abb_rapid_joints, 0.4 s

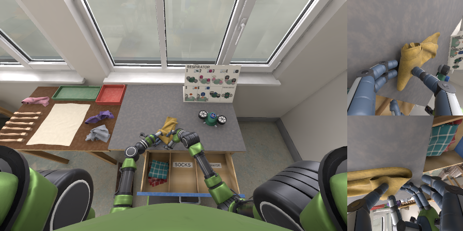R joints -26 -13 109 9 -48 -133, 410 47 794, -3 65 -76, -98 11 14, 69, tips 0 -44 146, 12 43 147, -12 42 147. L joints 2 -26 108 85 -44 88, 435 95 792, 49 -44 -75, 56 -51 66, 32, tips 0 25 145, 12 -24 146, -12 -24 146. Torso joints 609. Base. Head 0 57. Camera 101 0 1601, 54 0 -84, 0 -100 0
T_ROB_R: MoveAbsJ [-25.9,-13.0,108.6,9.2,-48.2,-133.3], vmax, fine, tool0;
T_ROB_R: g_MoveTo 69.5;
T_ROB_R: Set_thumb [0.0,-44.0,145.8];
T_ROB_R: Set_index [11.5,42.6,146.9];
T_ROB_R: Set_middle [-11.5,42.5,146.6];
T_ROB_L: MoveAbsJ [2.2,-25.6,108.1,84.8,-44.0,88.2], vmax, fine, tool0;
T_ROB_L: g_MoveTo 31.6;
T_ROB_L: Set_thumb [0.0,25.0,145.0];
T_ROB_L: Set_index [11.5,-23.8,146.2];
T_ROB_L: Set_middle [-11.5,-23.8,146.2];
Set_torso [608.6];
Set_base [0.0,0.0,0.0];
Set_head [0.1,57.2];

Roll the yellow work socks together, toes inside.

T_ROB_R: MoveAbsJ [-25.9,-12.9,108.4,9.3,-48.3,-133.3], vmax, fine, tool0;
T_ROB_R: g_MoveTo 71.3;
T_ROB_R: Set_thumb [0.0,-45.2,145.0];
T_ROB_R: Set_index [11.5,42.9,146.9];
T_ROB_R: Set_middle [-11.5,42.6,146.5];
T_ROB_L: MoveAbsJ [-0.8,-23.1,106.6,83.9,-41.2,90.0], vmax, fine, tool0;
T_ROB_L: g_MoveTo 32.1;
T_ROB_L: Set_thumb [0.0,25.2,145.1];
T_ROB_L: Set_index [11.5,-24.4,146.0];
T_ROB_L: Set_middle [-11.5,-23.6,146.1];
Set_base [0.1,0.1,0.0];
